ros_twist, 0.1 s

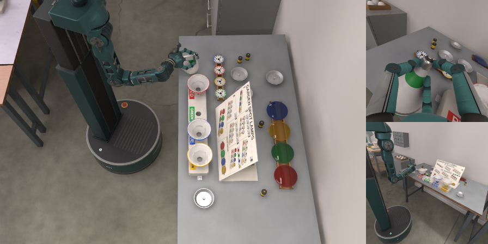R 442 274 139, 64 68 -36, 65 -73 -21, 35, tips 0 -26 155, 17 10 153, -28 16 153. Base. Camera 876 -909 1741, -19 43 -88, 93 36 -3

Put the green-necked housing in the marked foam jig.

twist: {linear: {x: 0.029, y: 0.007, z: 0.001}, angular: {x: -0.19, y: 1.04, z: -0.28}}
gripper: {position: 0.020}
thumb: {thumb_x: 0.000, thumb_y: 0.000, thumb_z: 0.000}
index: {index_x: 0.000, index_y: 0.000, index_z: 0.000}
middle: {middle_x: 0.000, middle_y: 0.000, middle_z: 0.000}
cmd_vel: {linear: {x: 0.000, y: 0.000}, angular: {z: 0.00}}
